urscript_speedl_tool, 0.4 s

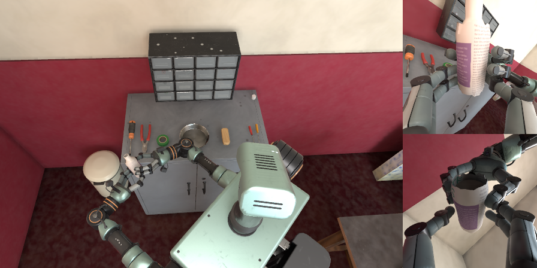R -239 998 482, -86 -16 -48, 50 -41 -76, 54, tips 0 -36 145, 12 35 147, -12 35 147. L -231 1029 470, 52 2 85, 77 -43 -46, 41, tips 0 32 145, 12 -26 146, -12 -26 146. Camera 1167, 3 84 54, 100 -3 0

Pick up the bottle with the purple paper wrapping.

speedl(in_tool([-0.034, -0.001, -0.086, -0.01, 0.02, 0.01]), a=5) # right
rq_move(146) # right
set_thumb([0.000, 0.000, 0.000]) # right
set_index([0.000, 0.000, 0.000]) # right
set_middle([0.000, 0.000, 0.000]) # right
speedl(in_tool([0.000, 0.000, 0.000, 0.00, 0.00, 0.00]), a=5) # left
rq_move(202) # left
set_thumb([0.000, 0.000, 0.000]) # left
set_index([0.000, 0.000, 0.000]) # left
set_middle([0.000, 0.000, 0.000]) # left
